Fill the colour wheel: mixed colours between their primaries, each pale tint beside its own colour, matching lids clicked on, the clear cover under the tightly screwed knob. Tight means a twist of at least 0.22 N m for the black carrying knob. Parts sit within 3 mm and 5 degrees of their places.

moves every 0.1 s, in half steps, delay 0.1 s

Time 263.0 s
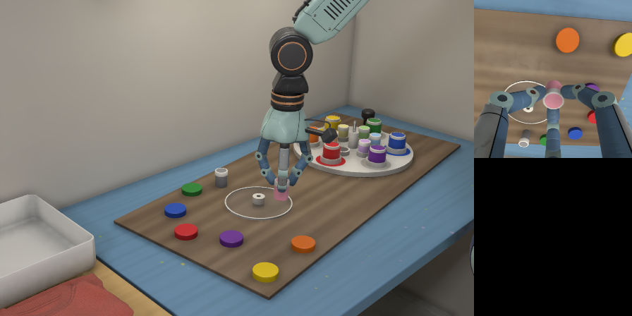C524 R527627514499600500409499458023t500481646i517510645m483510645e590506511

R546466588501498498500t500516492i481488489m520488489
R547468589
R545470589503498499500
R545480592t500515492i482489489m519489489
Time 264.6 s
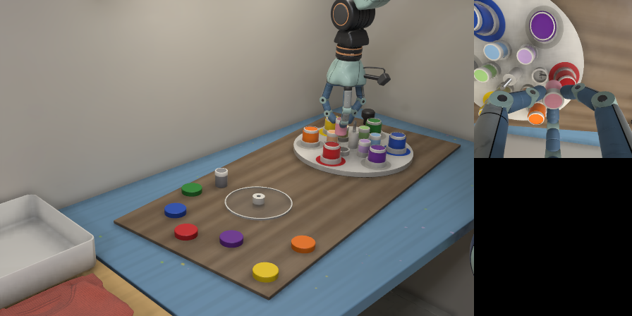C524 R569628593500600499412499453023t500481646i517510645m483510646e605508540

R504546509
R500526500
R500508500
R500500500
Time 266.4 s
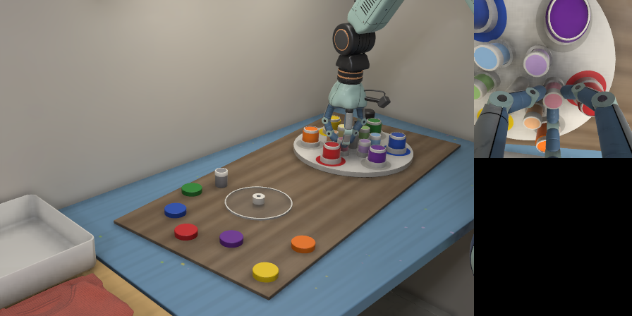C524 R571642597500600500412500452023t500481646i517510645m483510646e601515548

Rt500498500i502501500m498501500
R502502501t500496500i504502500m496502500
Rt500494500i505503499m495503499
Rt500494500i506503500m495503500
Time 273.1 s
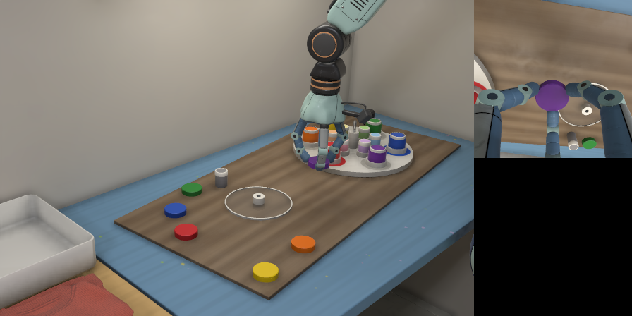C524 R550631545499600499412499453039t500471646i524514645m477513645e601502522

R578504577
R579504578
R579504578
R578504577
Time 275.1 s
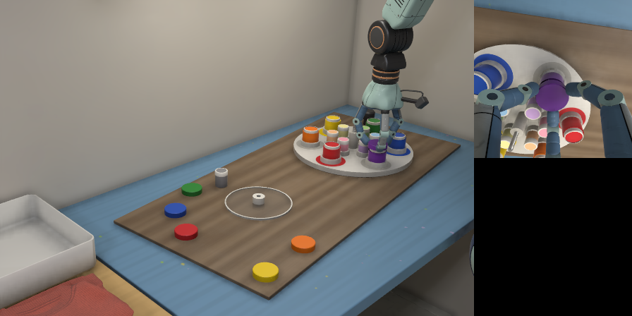C524 R588638582500600500412500452039t500471646i524513645m477513645e611504538

R500510500i485490493m515491493
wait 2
R500504500t500507498i492495497m508495497
R500502500t500501500i499500500m501500500
R500502500t500498500i502501500m498501500
R500500500t500496500i503502500m497502500
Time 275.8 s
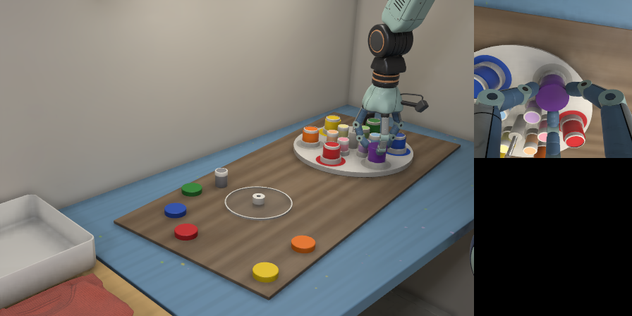C524 R588639582500600500412500452041t500470646i525514645m477514645e610505539

Rt500495500i504502500m496502500
R500498500
Ri503502500m496502500
R500492500i502502501m496502501
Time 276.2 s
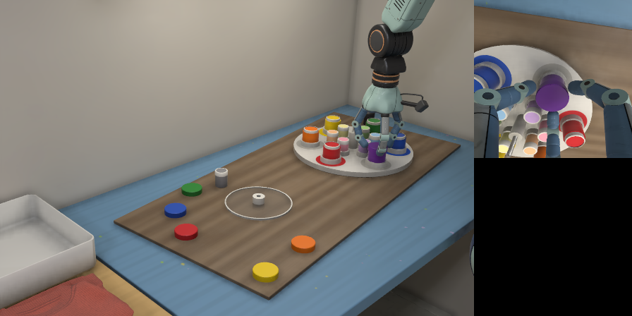C524 R588639582500600500412500453050t500465646i528516645m473516645e610505538

R499468497t500499500i502502501
R494448490t500498500i502502501m497502501
R475456460
R455478427
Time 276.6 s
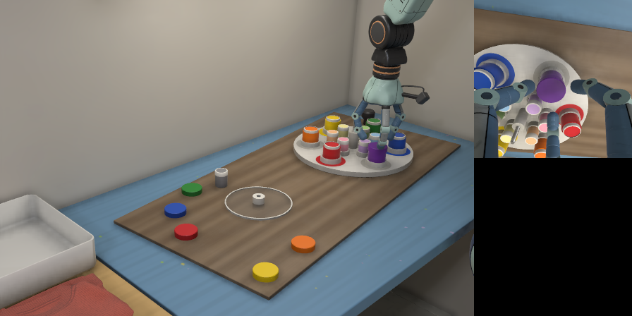C524 R588633581500600500412500453056t500464646i531518646m469518646e612502534

R444494411
R442504405
R443510403
R442510405
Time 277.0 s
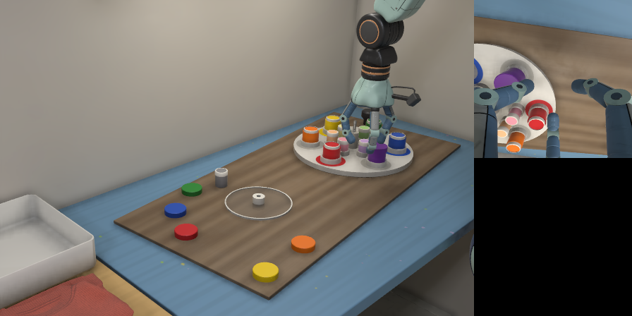C524 R576630563501600501412501453058t500463646i531519647m468519647e612499525

R442510405
R442510402
R443510401
R443510403
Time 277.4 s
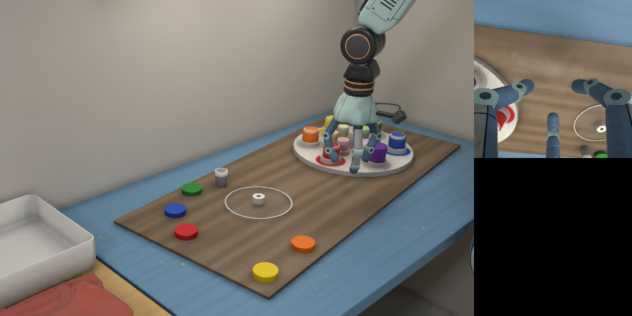C524 R564632542501600501412501453058t500463646i531519647m468519647e607499519

R442510405
R442510402
R442510402
R442510402
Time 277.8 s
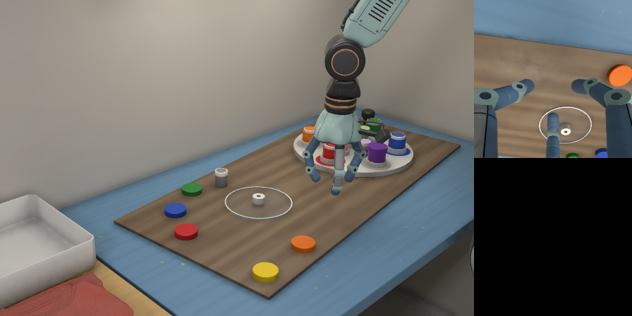C524 R551634522501600501412501453058t500463646i532519647m468519647e600501514

R446510407
R450510416
R460508434
R471506450
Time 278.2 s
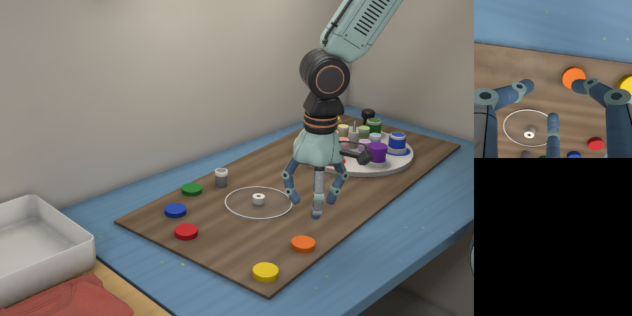C524 R538636500500600501412501453058t500463646i532519647m468519647e590505506

R485504475
R495502492
hold
hold
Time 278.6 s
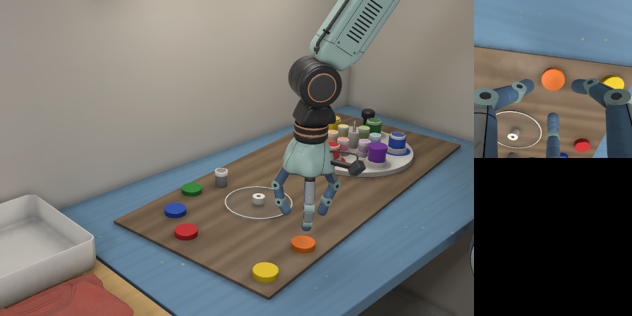C524 R536637496500600501412501453058t500463646i532519647m468519647e588506504

R500528500
R500556500
R500564500
R500556500t500505500i495497500m505497500
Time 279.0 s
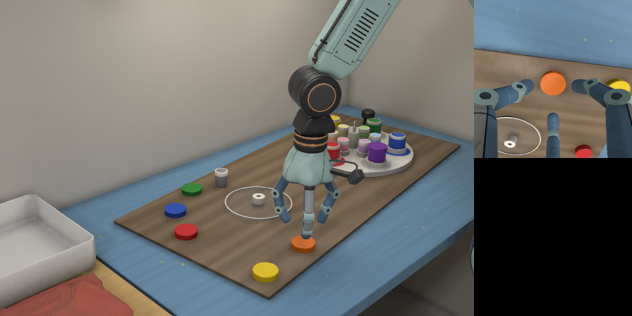C524 R536643496500600500412500453058t500463646i532519647m468519647e584509504

R500536500499500502500t500501500i498499500m502499500
R500518500t500506499i492495498m508495498
Rt500504500i496497500m504497500
hold
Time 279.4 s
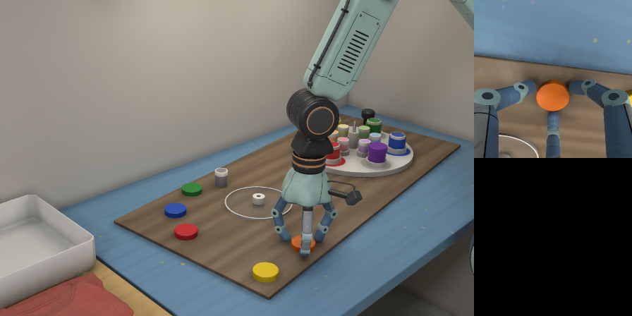C524 R535651496500600500412500453051t500466646i529517646m471517646e578514504

Rt500503501i498499501m503498501
Rt500504500i497498500m503498500
R500504500t500505500
Rt500501500i499500500m501500500
Rt500507498i492495497m508495497
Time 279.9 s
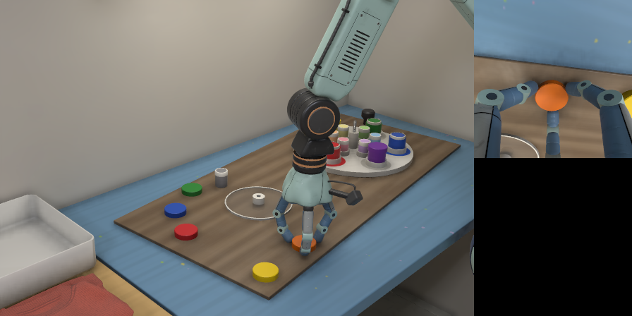C524 R536651496500600500412500453043t500469647i524514647m475515647e578514504

Rt500512495i485491493m516491493
Rt500517494i480489491m520488491
Ri482490491
Rt500515495m518489492
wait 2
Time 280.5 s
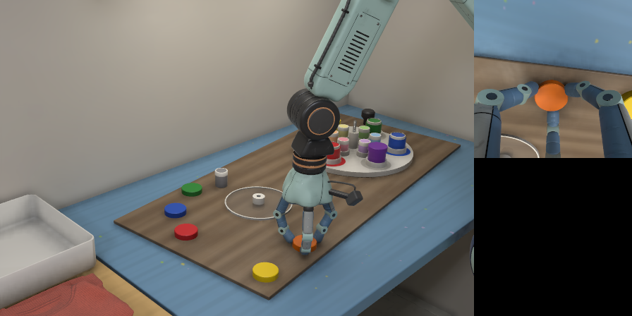C524 R536651496500600500412500453039t500470646i523513646m477513646e578514504

R498476499
R500448504
R505436531
R508442561
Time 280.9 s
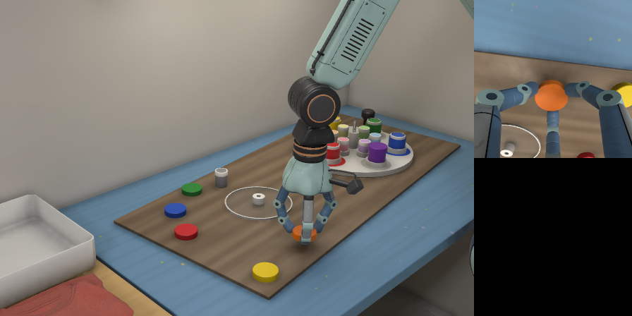C524 R536644497500600500412500453039t500470646i522513646m477513646e582511505

R510460585
R512478600
R514486606
R512486605
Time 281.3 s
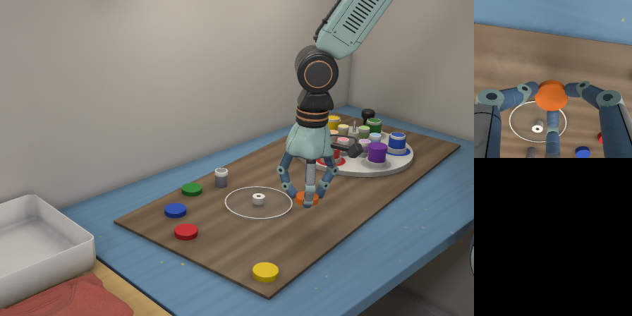C524 R539636516500600499412499453039t500470646i522513646m477513646e591505512

R513484603
R515484604
R514486606
R514488606
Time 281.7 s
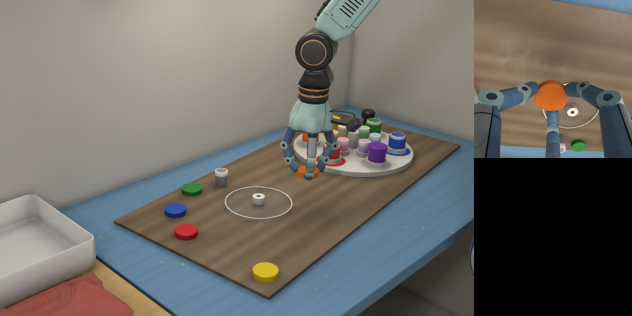C524 R542633539500600499412499453039t500470646i522513646m477513646e595505520

R514492606i483489492
R514496606
R514500606
R514502606
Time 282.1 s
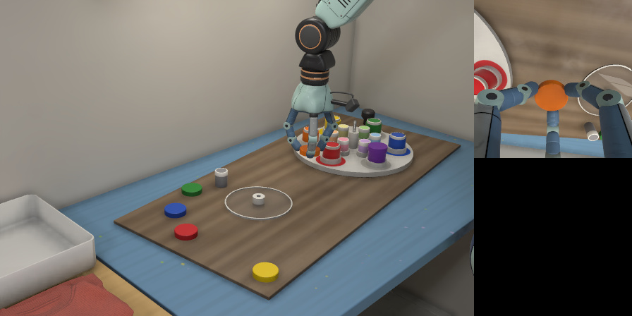C524 R545631562500600499412499453039t500470646i523513646m477513646e596507528

R514504606
R514504606
R514504606t500516494m517488491
R515504604
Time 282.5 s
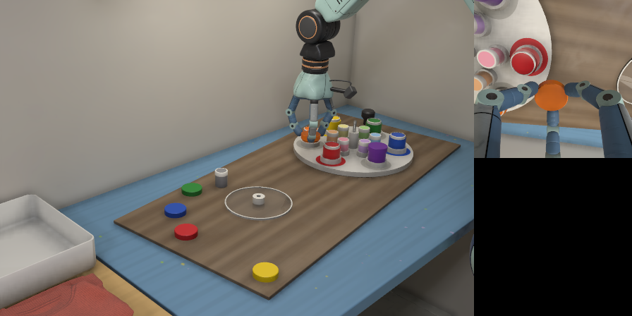C524 R548632585500600499412499453039t500470646i523513646m477513646e595512538

R513504599
R512504589
R509504571
R507502551
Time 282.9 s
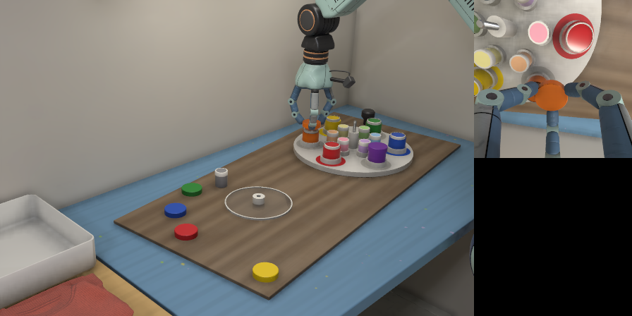C524 R551633608500600499412499453039t500470646i523513646m477513646e595522551

R505500526
R500500507
hold
hold
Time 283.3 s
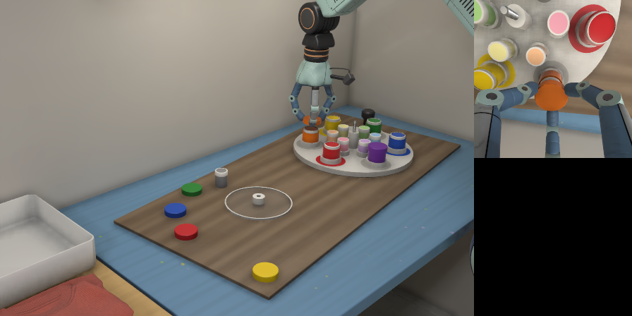C524 R552633611500600499412500453039t500470646i523513646m477513646e595523553

R500500500502500501500
hold
R500506500
R500516504
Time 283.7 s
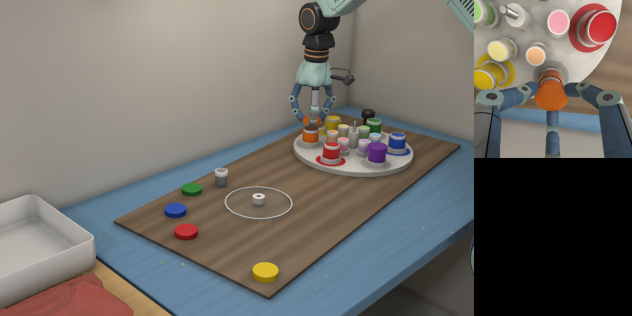C524 R552633611500600500412500453039t500470646i523513646m477513646e595523553

R500520504
R501520503
R500518500
R500518500i484489492
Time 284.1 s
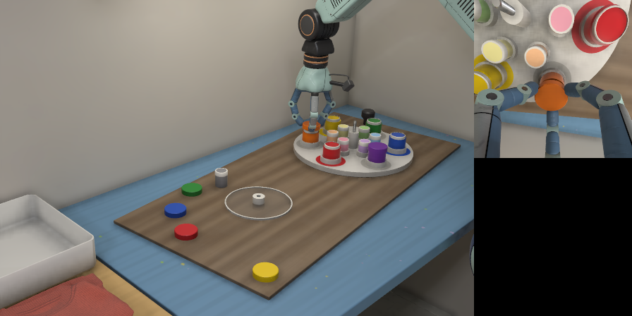C524 R552637612500600500412500453039t500470646i523513646m477513646e594525554

R501514498
hold
hold
hold
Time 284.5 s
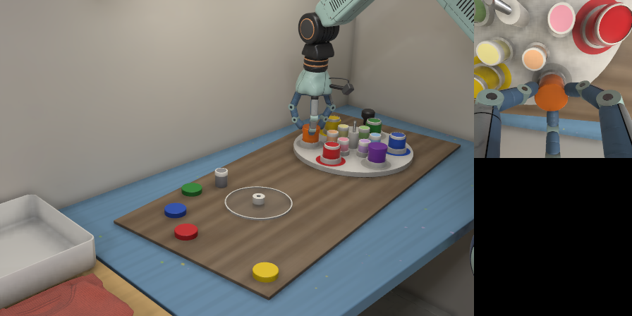C524 R552639612500600500412500453040t500469646i523513646m477513646e593526555

Rt500508498i492494497m509494497
R500502500t500499500i499500500m501500500
Rt500498500i502501500m498501500
R500500500t500496500i503502500m497502500
Rt500494500i507504500m493504500
R499498502i507504500m493504500
Rt500499500i505503500
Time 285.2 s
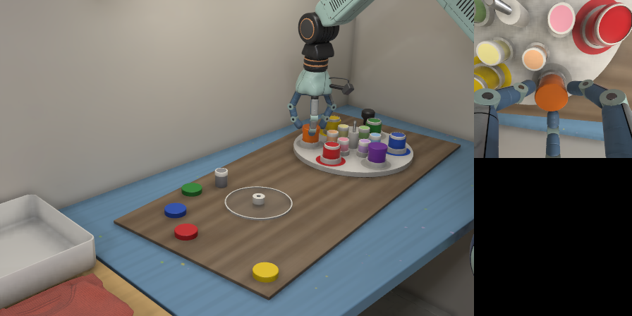C524 R552639612500600500412500453051t500464646i528516646m472516646e593526555

R498492499m498501500
R496472495t500501500
R489456487i501501500m499500500
R467462462t500499500
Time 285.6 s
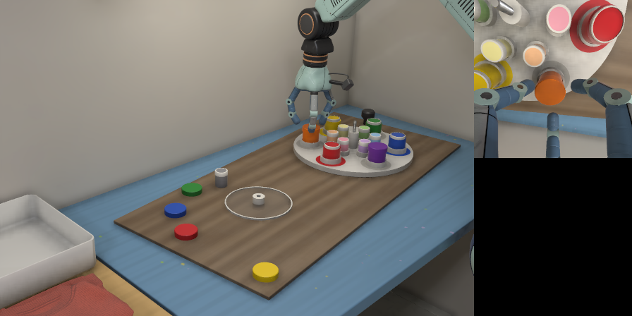C524 R551634611499600500412500453056t500464646i531518646m469518646e594525554

R444478438
R432488427
R431496424
R431496424
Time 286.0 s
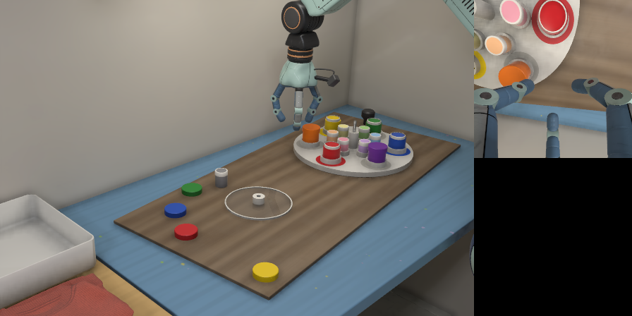C524 R539630598500600500412500453058t500463646i532518646m468518646e591521547

R430496426
R430496426
R433498425
R433498425
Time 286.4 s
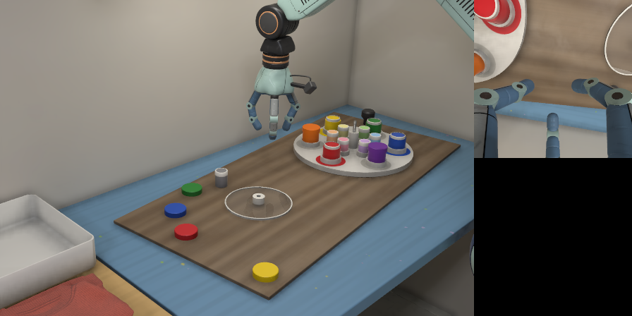C524 R524629582500600501412500453058t500463646i532518646m468518646e585521540

R433500425
R430504426
R430508426
R433512425
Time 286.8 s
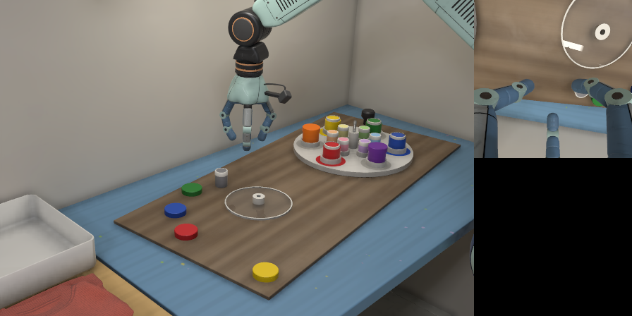C524 R508630565500600501412500453058t500463646i532518646m468518646e577524533

R433514425
R432514427
R432514427
R433514425
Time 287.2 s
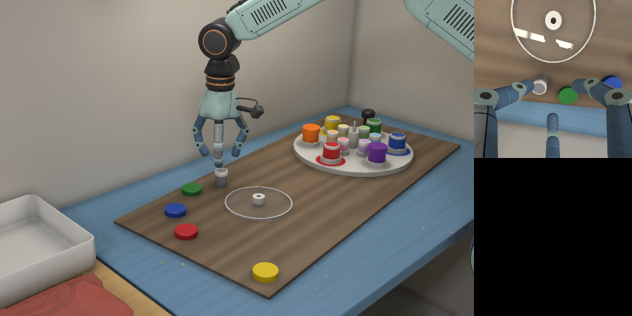C524 R493632549500600501412500453058t500463646i532518646m468518646e569531526

R435514426
R438514433497498501500
R442514437
R454510449
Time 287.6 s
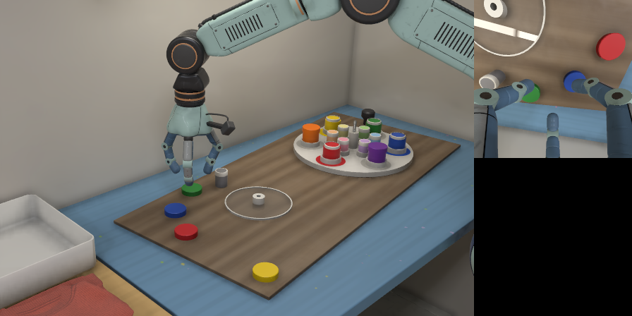C524 R479635534500600500412500452058t500463646i532518646m468518646e560541519

R468506464
R483504481
hold
hold
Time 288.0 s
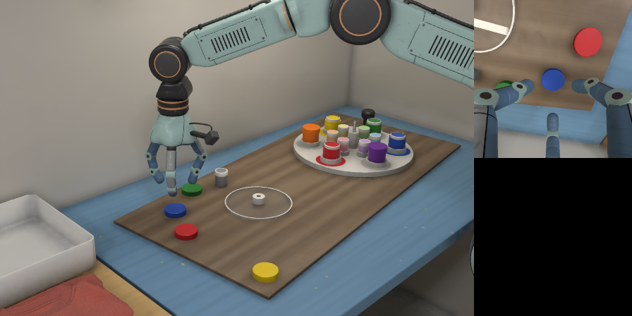C524 R473637527500600500412500452058t500463646i532518646m468518646e555549515

hold
R500528500
R497556501
R497564501
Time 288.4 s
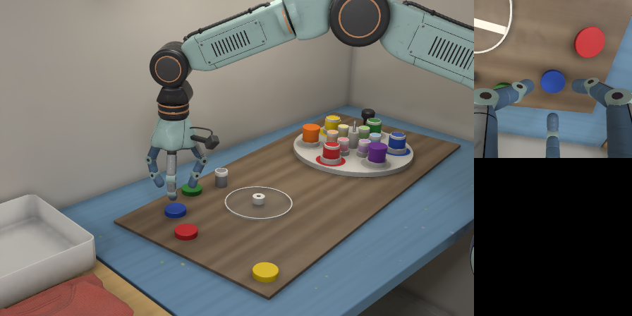C524 R473641527500600500412500452058t500463646i532518646m468518646e555550515

R500554500t500505500i496498500m505498500
R502538501t500501500i499500500m501500500
R500520500t500506498i492496498m508496498
R500508500t500504500i497498500m504498500
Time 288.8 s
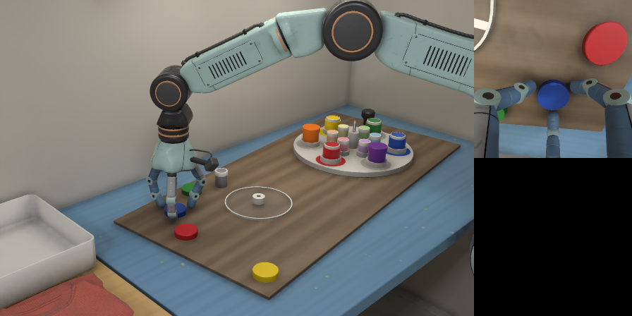C524 R473651527500600500412500452053t500465646i530517646m470517646e553556515

Ri497498501
Ri498499501m502499501
Rt500504501i497498501m503498501
Ri496498500
Rt500505500i500501500m499500500
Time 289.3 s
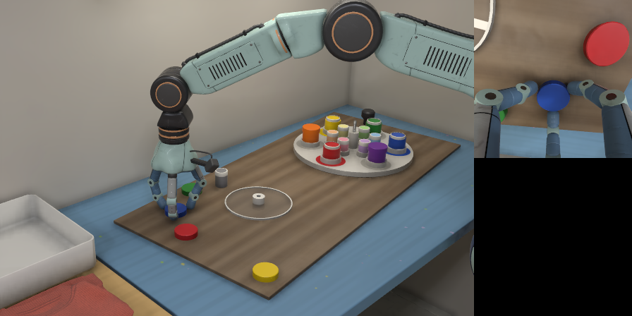C524 R473651527500600500412500452045t500468647i526515647m475515646e552557515

Rt500504499i496498499m504498499
Rt500510496i488494495m512494495
Rt500515494i481489492m519490492
Rt500516494i480489491m520489491
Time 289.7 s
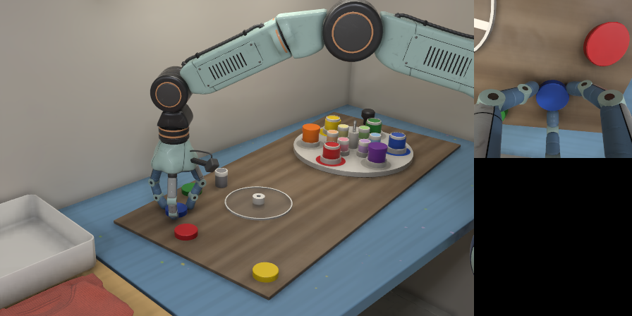C524 R473651527500600500412500452042t500470647i525514646m475514646e552557515

Rt500514495
R500502500500500500500
hold
R498498499
R500474500
R505448503
